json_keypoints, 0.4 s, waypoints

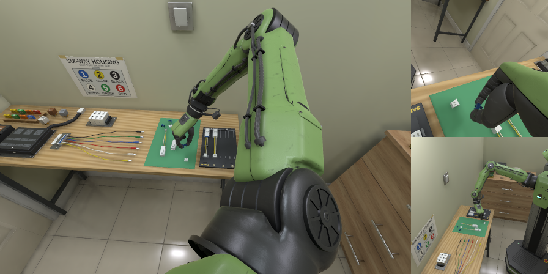R 424 -388 869, 0 1 -100, 40 92 1, 3, tips 15 35 124, 16 61 125, 7 45 64, -10 42 56. Head -55 48. Camera 95 -65 1418, 38 -55 -74, -82 -57 0
{"arm": {"points": [424.1, -388.9, 988.7, 419.4, -397.9, 868.6, 428.4, -377.3, 868.8], "thumb": [15.5, 35.4, 124.0], "index": [16.0, 61.1, 125.5], "middle": [6.7, 44.8, 63.7], "ring": [-10.2, 42.3, 56.2]}, "head": [-0.961, 0.839]}

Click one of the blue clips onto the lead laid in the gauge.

{"arm": {"points": [422.1, -388.5, 1039.6, 418.0, -397.2, 919.6, 426.1, -378.9, 919.6], "thumb": [16.8, 45.6, 120.9], "index": [17.4, 50.6, 122.1], "middle": [6.7, 44.8, 63.6], "ring": [-10.2, 42.4, 56.2]}}
